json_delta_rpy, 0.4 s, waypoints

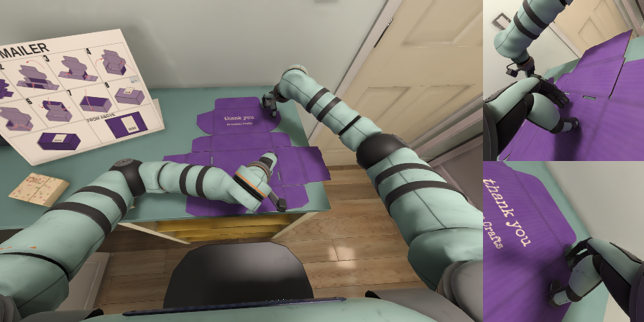R 666 -143 3, -6 -2 -100, 95 29 -6, 28, tips 14 13 91, 12 70 93, 5 37 62. L 391 -101 20, 22 -12 -97, -86 45 -25, 29, tips 13 -19 104, 18 -60 105, 3 -61 105. Base. Head -3 49. Camera 156 -4 462, 52 -3 -85, -5 -100 1

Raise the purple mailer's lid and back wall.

{"right": {"position": {"x": -5.4, "y": -0.2, "z": 25.4}, "rotation": {"roll": -0.1, "pitch": -0.3, "yaw": -0.1}, "grip": 0.16, "thumb": {"thumb_x": -0.4, "thumb_y": 0.1, "thumb_z": 0.0}, "index": {"index_x": 1.9, "index_y": -8.5, "index_z": -1.9}, "middle": {"middle_x": 0.0, "middle_y": 0.0, "middle_z": 0.1}}, "left": {"position": {"x": 1.7, "y": -0.1, "z": -7.8}, "rotation": {"roll": 0.1, "pitch": -0.4, "yaw": 0.1}, "grip": 0.44, "thumb": {"thumb_x": -0.1, "thumb_y": 6.8, "thumb_z": 0.9}, "index": {"index_x": 0.0, "index_y": -0.2, "index_z": 0.0}, "middle": {"middle_x": 0.0, "middle_y": -0.2, "middle_z": 0.1}}, "base": {"forward": 0.1, "left": -0.1, "turn_left": 0.0}}
